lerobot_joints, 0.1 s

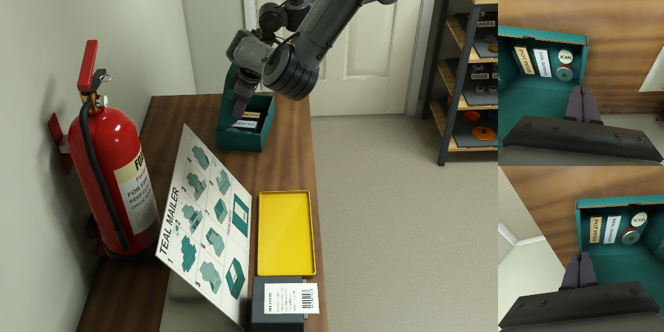R joints -10 7 -26 99 17 -70 5, 407 -135 144, 32 1 -95, -9 100 -2, 6. L joints 33 26 -73 91 -48 -61 110, 412 73 143, 32 -1 -95, 13 99 3, 6. Torso joints 762. Base. Camera 99 1301 1025, 18 -74 -65, -98 -18 -7
{"right_j1.pos": -9.6, "right_j2.pos": 7.3, "right_j3.pos": -26.2, "right_j4.pos": 99.5, "right_j5.pos": 17.4, "right_j6.pos": -70.0, "right_j7.pos": 4.9, "right_grip.pos": 6, "left_j1.pos": 32.7, "left_j2.pos": 26.2, "left_j3.pos": -73.3, "left_j4.pos": 91.3, "left_j5.pos": -47.5, "left_j6.pos": -60.7, "left_j7.pos": 110.4, "left_grip.pos": 6, "t1.pos": 761.5, "forward.pos": 0.0, "left.pos": 0.0, "turn_left.pos": 0.0}

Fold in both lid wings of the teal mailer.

{"right_j1.pos": -12.4, "right_j2.pos": 7.5, "right_j3.pos": -30.8, "right_j4.pos": 98.9, "right_j5.pos": 27.7, "right_j6.pos": -59.9, "right_j7.pos": 8.9, "right_grip.pos": 0, "left_j1.pos": 34.6, "left_j2.pos": 27.6, "left_j3.pos": -84.8, "left_j4.pos": 93.6, "left_j5.pos": -27.8, "left_j6.pos": -63.6, "left_j7.pos": 112.4, "left_grip.pos": 0, "t1.pos": 761.7, "forward.pos": 0.0, "left.pos": 0.1, "turn_left.pos": 0.0}
